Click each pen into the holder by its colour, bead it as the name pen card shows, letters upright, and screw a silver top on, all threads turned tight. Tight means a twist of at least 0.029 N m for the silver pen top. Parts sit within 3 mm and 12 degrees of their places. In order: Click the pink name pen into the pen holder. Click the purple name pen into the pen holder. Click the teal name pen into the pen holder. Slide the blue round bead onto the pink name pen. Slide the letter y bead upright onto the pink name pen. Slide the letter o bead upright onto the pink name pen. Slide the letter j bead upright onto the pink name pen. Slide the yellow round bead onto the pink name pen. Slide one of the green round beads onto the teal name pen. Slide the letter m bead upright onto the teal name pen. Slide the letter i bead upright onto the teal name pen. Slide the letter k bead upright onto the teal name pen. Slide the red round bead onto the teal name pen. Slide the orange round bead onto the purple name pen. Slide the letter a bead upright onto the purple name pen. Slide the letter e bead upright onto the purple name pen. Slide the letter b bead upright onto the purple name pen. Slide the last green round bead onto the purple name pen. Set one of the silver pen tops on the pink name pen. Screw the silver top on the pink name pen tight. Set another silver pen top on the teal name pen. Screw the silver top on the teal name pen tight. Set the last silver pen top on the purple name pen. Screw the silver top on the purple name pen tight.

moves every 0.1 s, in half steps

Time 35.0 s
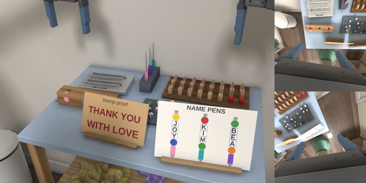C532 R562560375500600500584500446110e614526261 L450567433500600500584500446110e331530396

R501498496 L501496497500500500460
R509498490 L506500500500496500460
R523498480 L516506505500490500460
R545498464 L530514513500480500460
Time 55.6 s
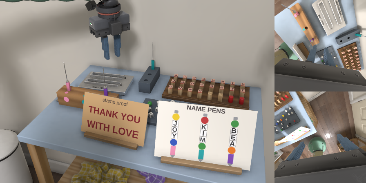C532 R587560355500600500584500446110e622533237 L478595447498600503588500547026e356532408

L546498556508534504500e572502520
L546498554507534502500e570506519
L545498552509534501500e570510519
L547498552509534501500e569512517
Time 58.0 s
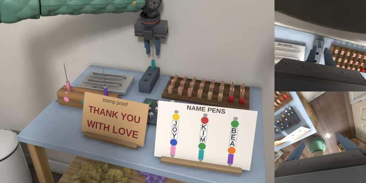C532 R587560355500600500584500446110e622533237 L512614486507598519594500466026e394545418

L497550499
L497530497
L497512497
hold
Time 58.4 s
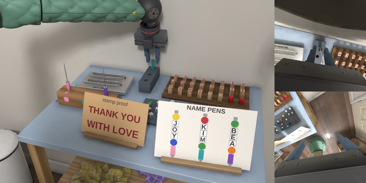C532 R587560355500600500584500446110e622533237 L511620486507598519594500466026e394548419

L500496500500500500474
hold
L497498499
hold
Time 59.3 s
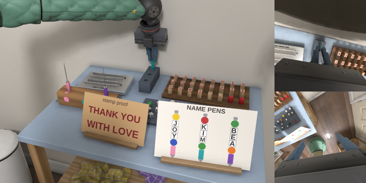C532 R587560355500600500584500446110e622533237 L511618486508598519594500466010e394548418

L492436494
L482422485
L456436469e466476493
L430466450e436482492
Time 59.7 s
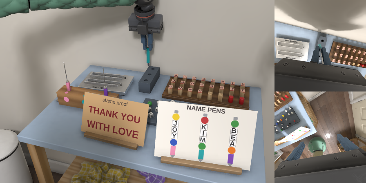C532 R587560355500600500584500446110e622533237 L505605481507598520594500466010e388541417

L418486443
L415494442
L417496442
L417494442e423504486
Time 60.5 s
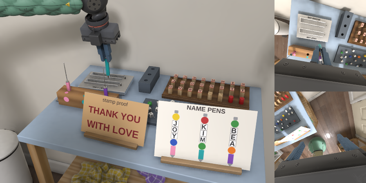C532 R586560355500600500584500446110e622533237 L469603455508598520594499466010e346541407

L419498443
L424500445e432520474
L443504456e453514480
L463504470501502502500
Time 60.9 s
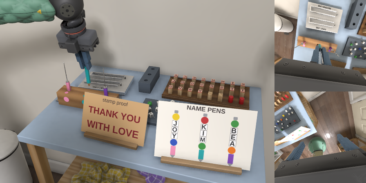C532 R586560355500600500584500446110e622533237 L454604445508598520594499466010e329545401

L483502487
L496498495
hold
hold
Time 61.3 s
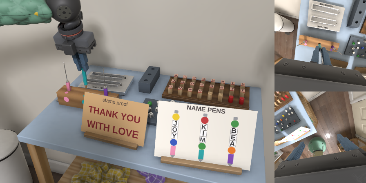C532 R586560356500600500584500446110e622533237 L453604444507598520594500465010e327547400

L501512496498500501500
L501526496
L501532497498500501500
L499528498
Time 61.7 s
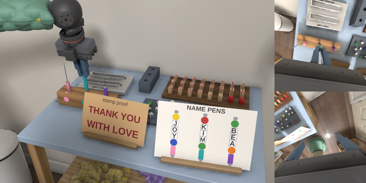C532 R586560355500600500584500446110e622533237 L453610444507598518594500465010e327548400

L499522498
L501518496
L501522496
L499526498e511506509
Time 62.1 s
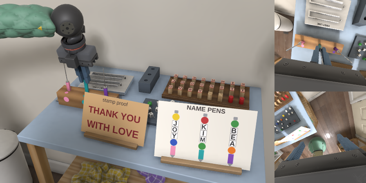C532 R586560355500600500584500446110e622533237 L453615444507598518594500465010e327550401

L499526498e513502508
L499524498
L499518498
L499516498
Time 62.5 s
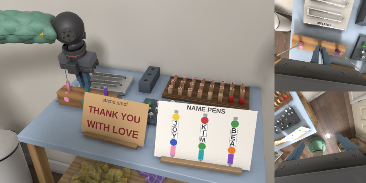C532 R586560355500600500584500446110e622533237 L453620444507598518594500465010e328551401

L499522498
L499530498
hold
hold
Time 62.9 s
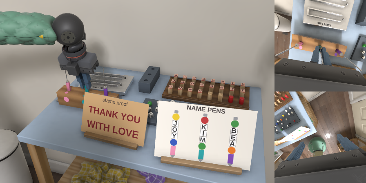C532 R586560355500600500584500446110e622533238 L453621444507598520594500465010e328552402

L499526498
hold
L499522496
L499510496
L499496498
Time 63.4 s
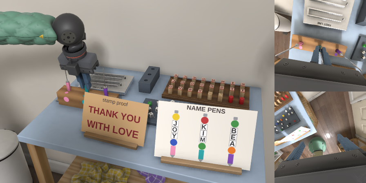C532 R586560356500600500584500446110e622533238 L453621444507598519594500465010e328552402

L499492496
hold
hold
hold
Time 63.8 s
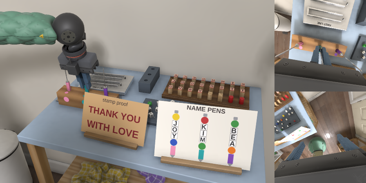C532 R586560356500600500584500446110e622533237 L453621444507598519594500465010e327552401

L501492496498500501511
hold
hold
hold
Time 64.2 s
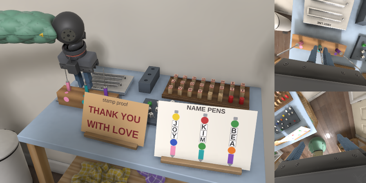C532 R586560355500600500584500446110e622533237 L453620444507598518594500465021e328552401

L499496498
L500480500
L501460497e511484502
L501432497e508476499
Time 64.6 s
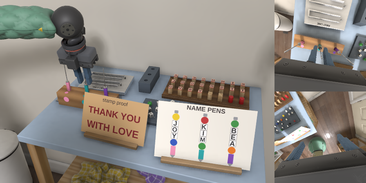C532 R586560356500600500584500446110e622533237 L453614444507598518594500465021e328550401

L503406497e512468498
L507396496500498500500e519464500
L516400492500496500500e529462505
L545426485496492501500e558454516
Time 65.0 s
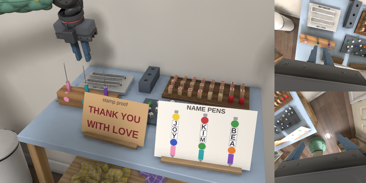C532 R586560355500600500584500446110e622533237 L455595444507598518594499466021e329543400

L575456477492486503500
L592482473493484504500
L600498470492482503500
L594520472492482501500e606480532
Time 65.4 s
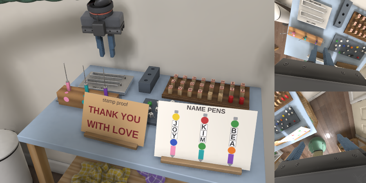C532 R587560356500600500584500446110e622533237 L474590439503599513598500478021e348534406

L586540473494484500500e600490527
L582554474494486500500e598502528
L578562476494486500500e596514527
L575562477494486500500e595518525
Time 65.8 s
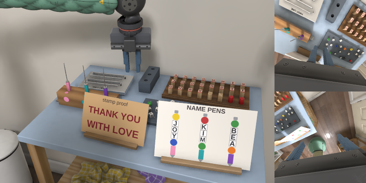C532 R586560355500600500584500446110e622533237 L495604433501600507600500491021e367533411

L576564476494486500500e596522522
L577560478494486500500e596524520
L575562477496486499500e592528517
L569566479496488499500
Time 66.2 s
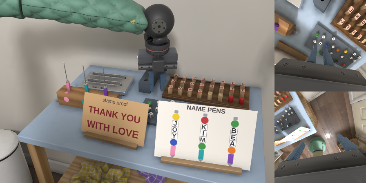C532 R587560355500600500584500446110e622533237 L510616429499600503600501501021e386536415

L557566483495490497500
L536558488497492499500
L515540495499496498500
L503516497
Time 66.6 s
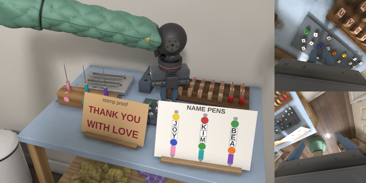C532 R587560355500600500584500446110e622533237 L520630427500600500600500507021e396543417

hold
L497498499
hold
hold
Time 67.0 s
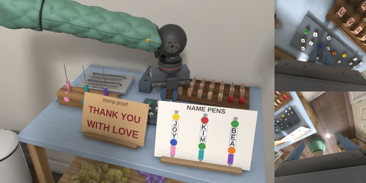C532 R587560355500600500584500446110e622533237 L520630427500600500600500506021e397543417

hold
L496498499
L494498500
hold
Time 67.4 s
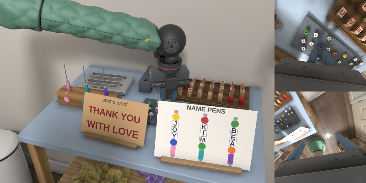C532 R587560355500600500584500446110e622533237 L519630427500600500600500506021e396543417

hold
hold
L498506501
L498516501e518512502
L498520501
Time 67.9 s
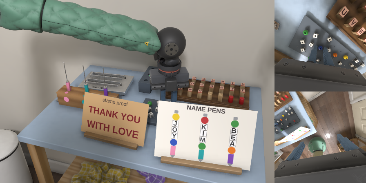C532 R587560355500600500584500446110e622533237 L519632427500600500600500506021e397544417

L498518501
L497510499
hold
L497496499500500500500
L497496499500500500479
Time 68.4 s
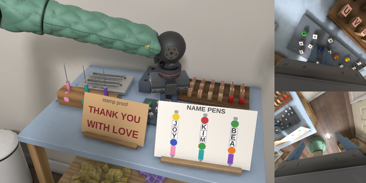C532 R587560355500600500584500446110e622533237 L519635427500600500600500506021e397545418

hold
hold
hold
L498494501
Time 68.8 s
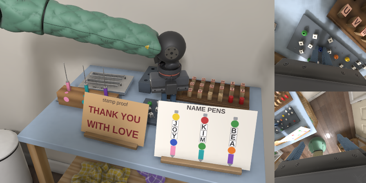C532 R587560355500600500584500446110e622533237 L519635427500600500600500506014e397545418

L498478501
L492458501
L470438506
L448424513e456478494
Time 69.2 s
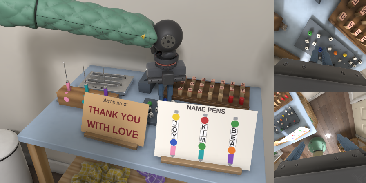C532 R587560355500600500584500446110e622533237 L517627428500600500600500506014e393542417

L429422520e440474491
L418428521
L415432522
L417434524
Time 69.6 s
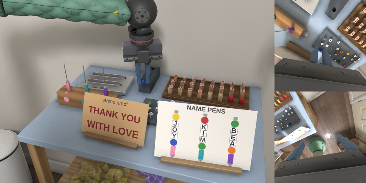C532 R586560355500600500584500446110e622533237 L498609433500600500600500506014e375536414

L417434524e436490486
L415430524e435490484
L413434523e437496483
L411444524e437504483
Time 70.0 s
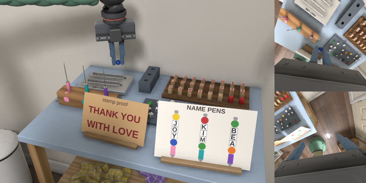C532 R586560355500600500584500446110e622533237 L482597438500600500600500506014e357534409

L405462526e433514483
L400482528e431524483
L396494531e430528481
L394496530e432528479
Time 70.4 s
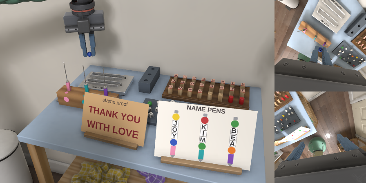C532 R586560355500600500584500446110e622533237 L457592445501600500600499506014e339538403

L397500526e434532478
L403502526e442532479
L427506521
L453510512
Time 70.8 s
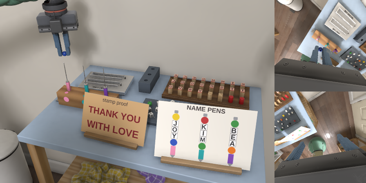C532 R586560355500600500584500446110e622533237 L438594450501600500600499506014e323545397

L480506503
hold
hold
L501496497
